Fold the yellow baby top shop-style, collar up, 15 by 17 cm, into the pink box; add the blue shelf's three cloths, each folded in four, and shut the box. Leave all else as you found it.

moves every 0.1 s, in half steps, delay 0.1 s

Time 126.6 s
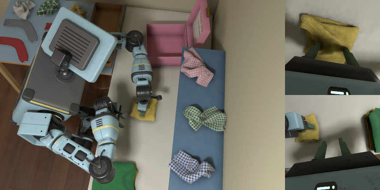C564 R468873387537593495486500401040e453815313 L495903420500600500482500402075e482842495

L500512500
L500508500
hold
hold
hold
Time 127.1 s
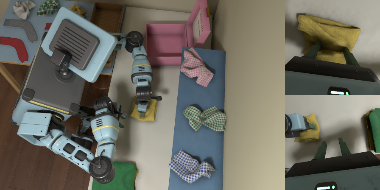C564 R468873387537593495486500401040e453815313 L495905420500600500482500402075e482843495

hold
hold
hold
hold
hold
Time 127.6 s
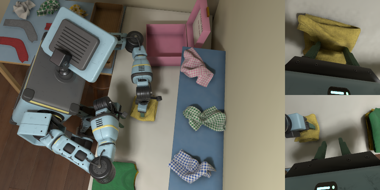C564 R468873387537593495486500401040e453815313 L495905420500600500482500402075e482843495

hold
hold
hold
hold
hold
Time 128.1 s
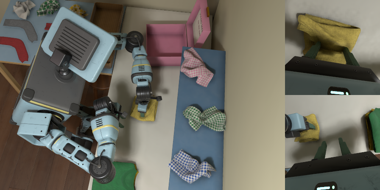C564 R468873387537593495486500401040e453815313 L495905420500600500482500402075e482843495

hold
hold
hold
hold
hold
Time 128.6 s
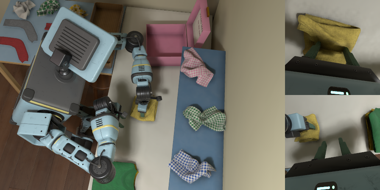C564 R468873387537593495486500401040e453815313 L495905420500600500482500402075e482843495

hold
hold
hold
hold
R500496488498492502500 L500492500
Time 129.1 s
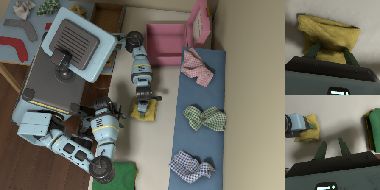C564 R468873387537593495486500401040e453815313 L495905420500600500482500402075e482843495

R498494476496486503503 L500482500
R497490468495484505500 L500472500
R497488464495482505500 L500466500e504476501
R498486460495482505500 L500464500
R497486456495484505500 L498468498
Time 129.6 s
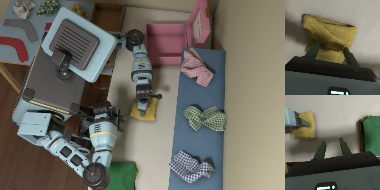C564 R467871380534594496500496400043e447815306 L495898420500600500482500402075e482840495

R497486454495484505500 L500476498
R497486452495484505503 L500484498500500500496
R497486452495484505500 L499492494504500499500
R497486452495484505500e452496465 L498496490510500498496
R497486452495484505500e453496469 L497500482512500498500
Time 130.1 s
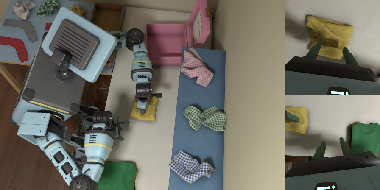C564 R466866366530595497517492402046e432814293 L495894419501600503481503402067e483837492

R497486456495484505503e455496470 L496500474512500498495
R498488462495484505500 L495500468510500498500
R499488466495484505500 L495500466510500498495
R498492472495484505500 L495502470512500498500
R497494478494486503500 L495500470512500498495
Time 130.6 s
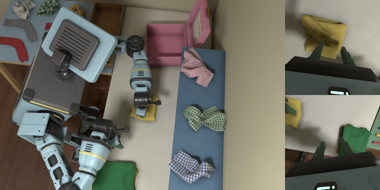C564 R466863356527596497531489406049e424814287 L494894411502599513481513403057e484836482

R498496488496490503500 L496498476510500498500
L497498482510500498500
L499500492
hold
hold
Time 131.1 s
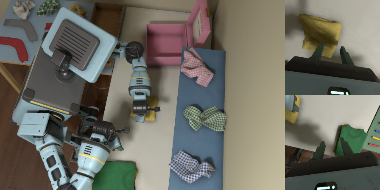C564 R465863354525597497537487408049e421814286 L493894407503598520482521404052e483835472

L500506500
L500514500
L500520500498500500500
L500522500
L500522500498500500500e499506504
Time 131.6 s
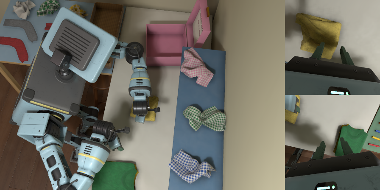C564 R465863354525597497537487408049e421814286 L493897407503598520482520404052e483837472

L500524500498500500500e499506504
L500524500496500501500
R500502500 L498526502
L500522500498500500500
L500520500498500500500
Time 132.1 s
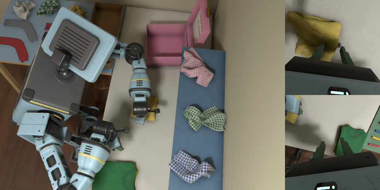C564 R465863354525597497537487408049e421814286 L493904407502598517482518403052e482840473

L500516500
L500512500498500500500
hold
L500504500498500500497
L500502502500500500500
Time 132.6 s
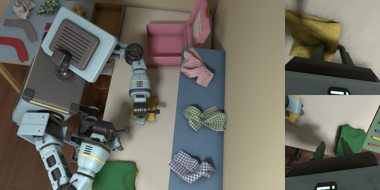C564 R465863354525597497537487408049e421814286 L493906407502599516482516403051e482841473

L501502504502500500493
L501502504504500499500
L501502506504500499495
L501502506506500499500
L501502506506500499495
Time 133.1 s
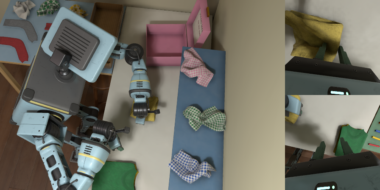C564 R465863354525597497537487408049e421814286 L493906408502598520482520404039e482841473

L501502506506500499500
L501502506506500499495
L501500508508500499500
L501500508510500498495
L503502506510500498500
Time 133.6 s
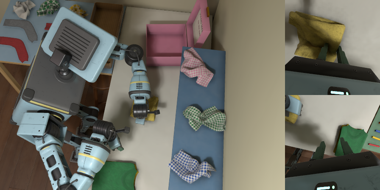C564 R465863354525597497537487408049e421814286 L493906410503597525482526405025e482840471

L503502506510500498494
L501500508514500498500
L501502508516500498495
L501502506518500497500e495492468
L501500506518498497500e495484466
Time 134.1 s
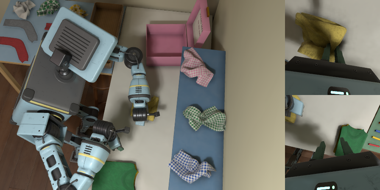C564 R465863354525597497537487408049e421814286 L493906411505593537482537409015e481840466

L501500506512498498500
L500500502506500499500
L500502502
L500502500500500500492
L500502500500500500492
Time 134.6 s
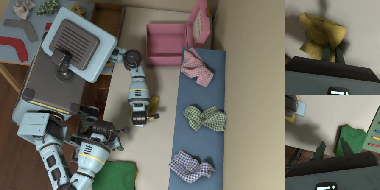C564 R465863354525597497537487408049e421814286 L494906412506590544483544412009e480838462

hold
L500502500
hold
hold
hold
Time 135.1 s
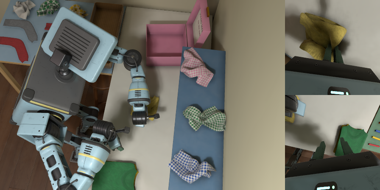C564 R465863354525597497537487408049e421814286 L494906412506590544483544412009e480838462

hold
hold
hold
hold
hold
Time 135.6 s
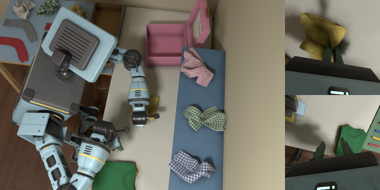C564 R465863354525597497537487408049e421814286 L494905412506590544483544412009e480838462

hold
hold
hold
hold
hold
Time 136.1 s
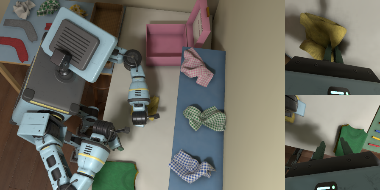C564 R465863354525597497537487408049e421814286 L494905412506590544483544412009e480838462

hold
hold
hold
hold
hold
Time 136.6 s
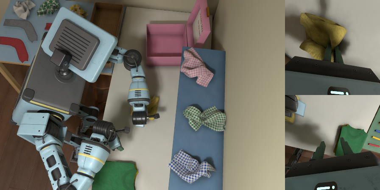C564 R465863354525597497537487408049e421814286 L494905412506590544483544412009e480838462

hold
hold
hold
hold
hold
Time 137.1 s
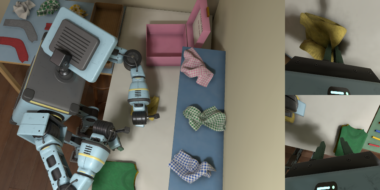C564 R465863354525597497537487408049e421814286 L494905412506590544483544412009e480838462

hold
hold
hold
hold
hold
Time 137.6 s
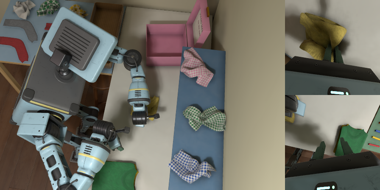C564 R465863354525597497537487408049e421814286 L494905412506590544483544412009e480838462

hold
hold
hold
hold
hold
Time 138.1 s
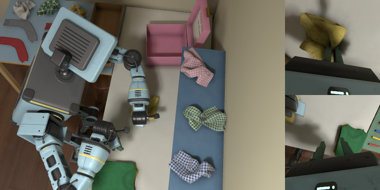C564 R465863354525597497537487408049e421814286 L494905412506590544483544412009e480838462

hold
hold
hold
hold
hold
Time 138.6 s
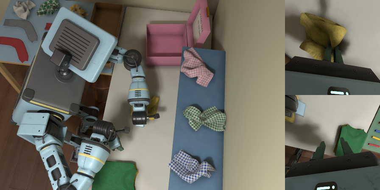C564 R465863354525597497537487408049e421814286 L494905412506590544483544412009e480838462

hold
hold
hold
hold
hold
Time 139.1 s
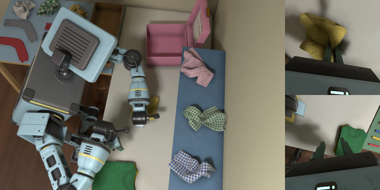C564 R465863354525597497537487408049e421814286 L494905412506590544483544412009e480838462

hold
hold
hold
hold
hold
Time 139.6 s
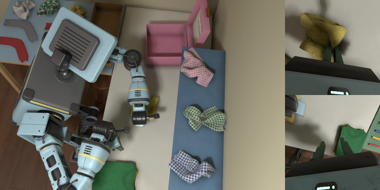C564 R465863354525597497537487408049e421814286 L494905412506590544483544412009e480838462

L500502500
hold
hold
hold
hold
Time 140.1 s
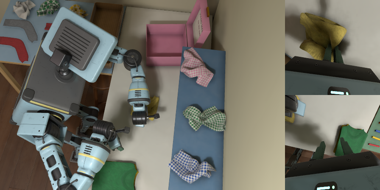C564 R465863354525597497537487408049e421814286 L494905412506590544483544412009e480837462

hold
hold
hold
hold
hold
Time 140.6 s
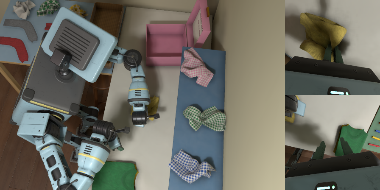C564 R465863354525597497537487408049e421814286 L494905412506590544483544412009e480837462

hold
hold
hold
L500494502502500500500e501488494
L501486504506500497500e500476490
